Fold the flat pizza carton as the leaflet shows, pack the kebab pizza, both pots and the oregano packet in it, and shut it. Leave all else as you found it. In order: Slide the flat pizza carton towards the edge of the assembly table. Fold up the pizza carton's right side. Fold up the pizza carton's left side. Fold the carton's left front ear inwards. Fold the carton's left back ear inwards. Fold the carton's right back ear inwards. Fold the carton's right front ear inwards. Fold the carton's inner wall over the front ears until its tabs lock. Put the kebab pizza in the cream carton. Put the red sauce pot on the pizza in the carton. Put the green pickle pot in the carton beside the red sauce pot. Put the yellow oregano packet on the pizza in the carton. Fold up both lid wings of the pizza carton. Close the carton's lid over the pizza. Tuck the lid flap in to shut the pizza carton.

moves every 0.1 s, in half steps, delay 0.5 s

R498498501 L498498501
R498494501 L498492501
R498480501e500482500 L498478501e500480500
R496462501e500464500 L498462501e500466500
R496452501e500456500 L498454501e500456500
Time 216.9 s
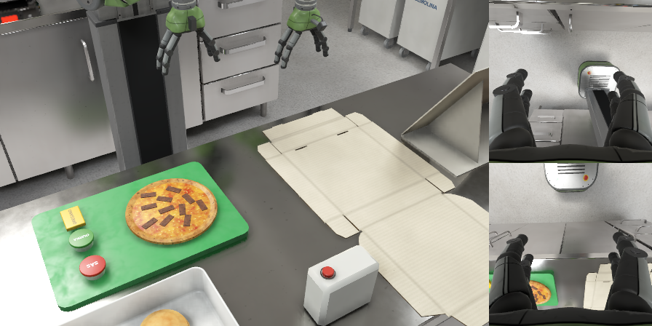C539 R469656543500600500587500549126t518426647i518574647m482574647r482426647e406621578 L547672583500600500413500451126t518574647i518426647m482426647r482574647e487628628

R496456501e500458500 L497456503e500458500
R499468503e500466500 L497466503e500464500
R499484503 L498484501
R498496501
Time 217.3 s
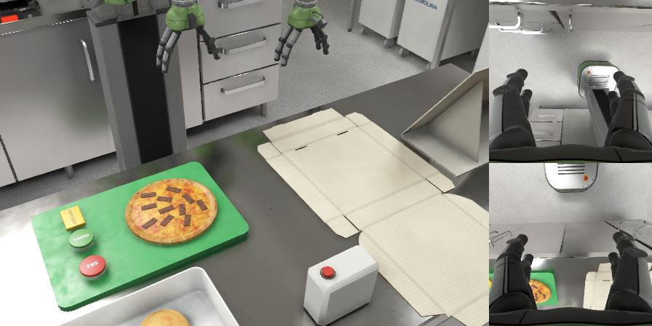C539 R469653543500600500587500549126t518426647i518574647m482574647r482426647e406619578 L548669582500600500413500451126t518574647i518426647m482426647r482574647e487626627

hold
hold
hold
B500501500
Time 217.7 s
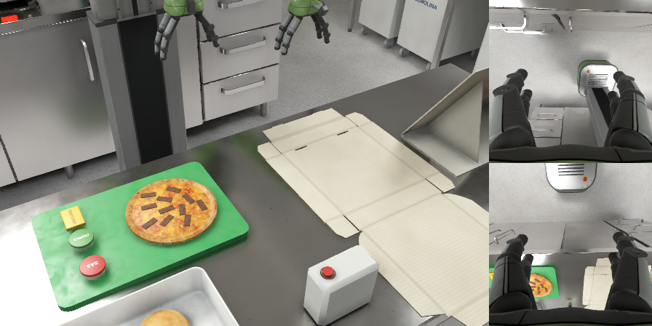C539 R468645543500600500587500549126t518426647i518574647m482574647r482426647e406610578 L547661583500600500413500451126t518574647i518426647m482426647r482574647e487618628

B504507500
B512518501
B520530502
B527541502
B531548503
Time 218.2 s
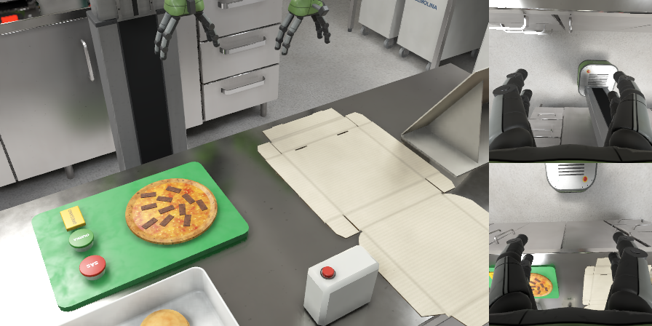C539 R469645543500600500587500549126t518426647i518574647m482574647r482426647e406610579 L548662582500600500413500451126t518574647i518426647m482426647r482574647e488617628

B533551503
B532549503
B529544502
B523536502
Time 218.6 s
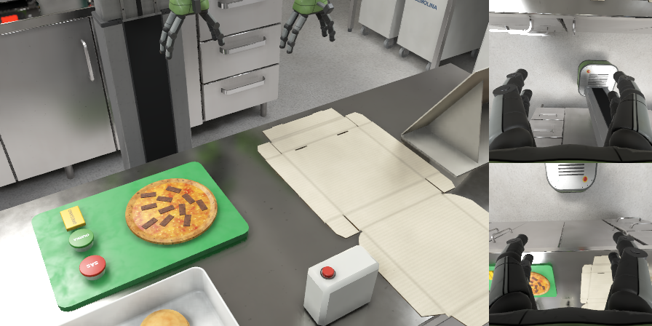C539 R474645543501600500587499550126t518426647i518574647m482574647r482426647e414610578 L553660583501600500413501451126t518574647i518426647m482426647r482574647e495617627

B515524501
B507511500
hold
hold
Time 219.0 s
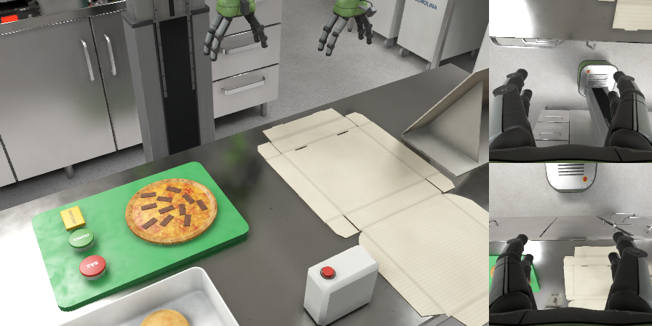C539 R507645541499600500586501550126t518426647i518574647m482574647r482426647e445610576 L585662582500600500414500450126t518574647i518426647m482426647r482574647e526617626

hold
hold
hold
hold
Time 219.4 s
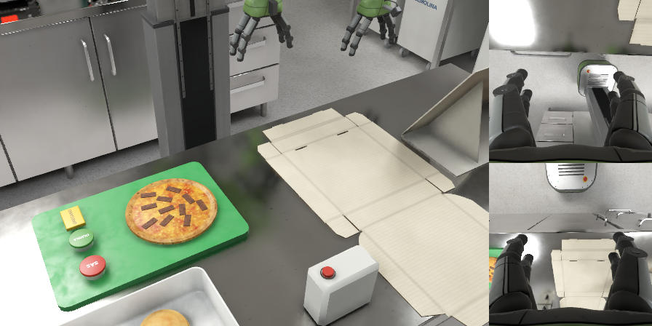C539 R517645541499600500586500551126t518426647i518574647m482574647r482426647e452610576 L595662582500600500414500450126t518574647i518426647m482426647r482574647e533617626

hold
hold
hold
hold
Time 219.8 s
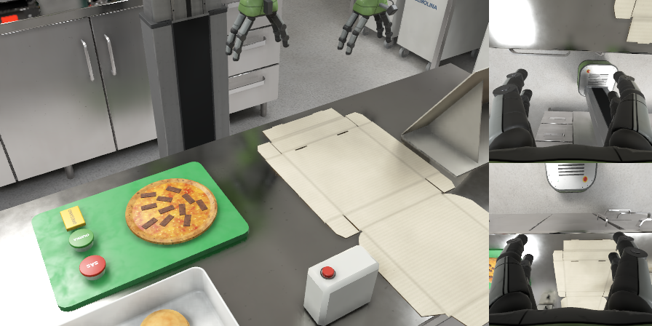C539 R514645541500600500586500550126t518426647i518574647m482574647r482426647e452610576 L593661582501600500414500450126t518574647i518426647m482426647r482574647e533617626

R501514478501500497500t500504500i500496500m500496500r500504500 L495502468500540500500
R510528456t500510500i500490500m500490500r500510500 L497508436500580500500
R515534444501500497500t500512500i500489500m500489500r500511500 L499510418500596500500
R513534445501500496500t500510500i500489500m500489500r500511500 L499510418500596500500
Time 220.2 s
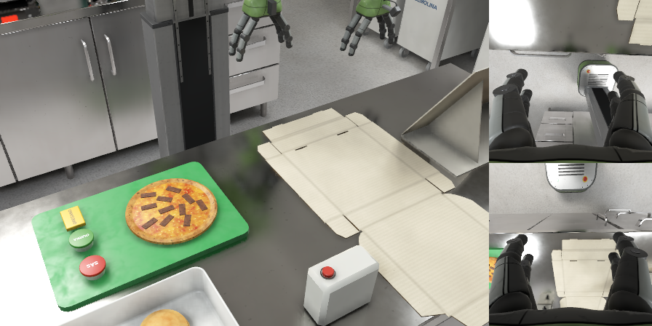C539 R516645541500600500586500551126t518426647i518574647m482574647r482426647e452610576 L594662582500600500414500450126t518574647i518426647m482426647r482574647e533617626

R509534446502500495500t500507500i500489500m500489500r500511500e515514476 L495510419500598500500
R506532449t500505500i500489500m500489500r500511500e513502476 L492508422498598501500e515508471
R506530449501502496500t500505500i500489500m500489500r500511500 L491506425498596501500
R508530449500502494500t500506500i500489500m500489500r500511500 L492504422498596501500
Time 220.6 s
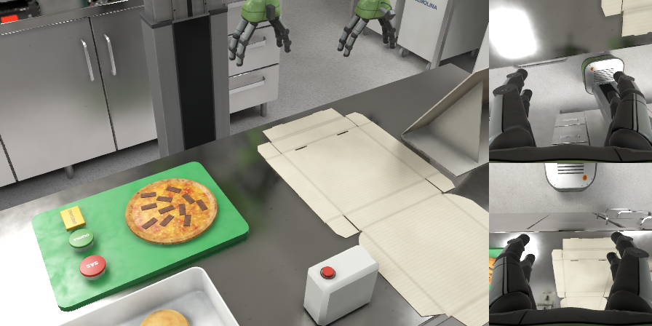C539 R516648537501600501586499551121t518431647i518568647m482568647r482432647e454613574 L593662575500600500403500476126t518574647i518426647m482426647r482574647e536618623

R510532448t500507500i500489500m500489500r500511500 L493508420497598499500
R511534447501500496500t500508500i500489500m500489500r500511500 L493510418497598499500
R511534447501500496500t500509500i500489500m500489500r500511500 L487510407498596494500
R509532446501500496500t500509500i500495500m500495500r500505500 L480508399497594491500
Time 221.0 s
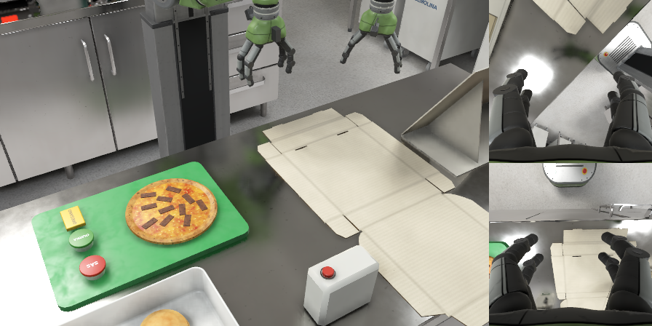C539 R519656524503600503586496551093t518444647i518552647m482552647r482448647e459616567 L593665556500600501415500553126t518574647i518426647m482426647r482574647e543620610

R508532449501500496500t500509500i500495500m500495500r500505500 L472508395495594491500
R506532449501500496500t500510500 L472508393495594491500
R508532449501500496500t500504499i500492498m500492498r500508498 L472510393494594489500
R510530448501500496500t500514497i500477494m500477494r500523494 L474512395494594489500
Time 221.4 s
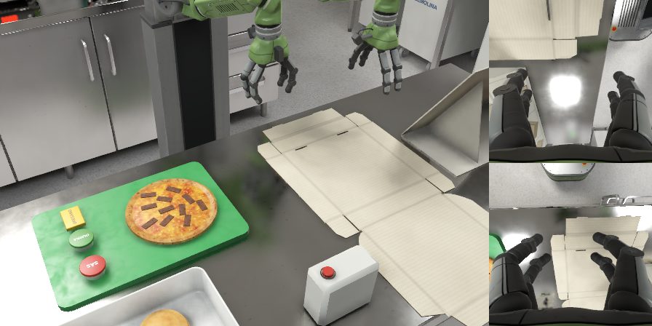C539 R522663514506600504586493550073t518451647i518541647m482541647r482459647e462619561 L592667541500600500462500592126t518574647i518426647m482426647r482574647e546620601

R509528452501502496500t500503500i500497500m500497500r500503500 L477516402492592490500
R508526457501502496500i500507502m500507502r500493502 L479524414493584492500
R507524464501500496500t500496501 L485546444495554493500
R505518473 L493560475
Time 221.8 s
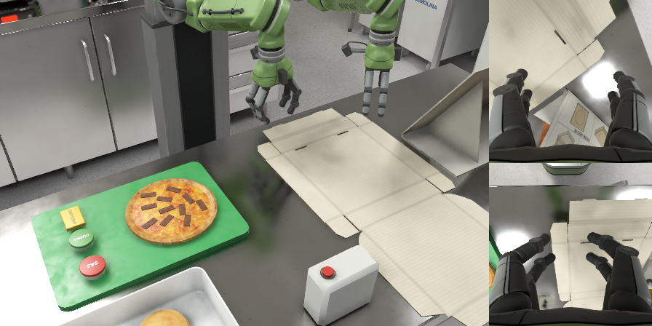C539 R524671501508599506586490550052t518465647i518533647m482533647r482467647e467620552 L587670515505600496538502593126t518574647i518426647m482426647r482574647e547618584

R502508487 L497544497
R499500498 L499516504
hold
L500498506498500501500
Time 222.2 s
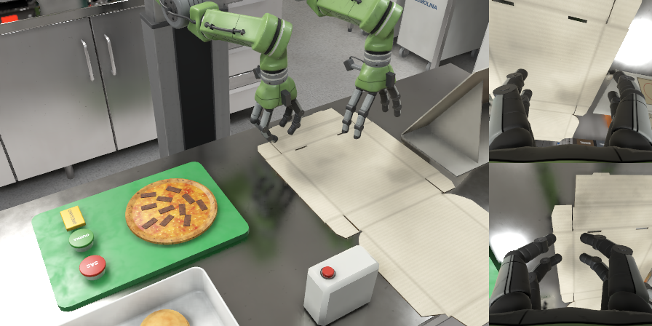C539 R526677492511599507586487549040t518470646i518526646m482526646r482474646e469619546 L583674497507599490582500557126t518574647i518426647m482426647r482574647e548613575

hold
hold
hold
hold
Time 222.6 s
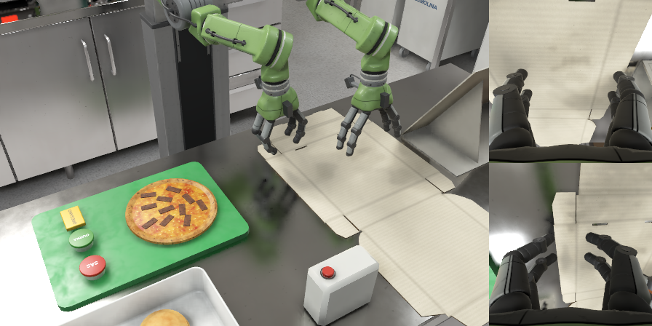C539 R527679488512599507586486549047t518468647i518531647m482531647r482469647e470619543 L582682493507599488587499549126t518574647i518426647m482426647r482574647e547613572

hold
L498496505
R497496503
hold
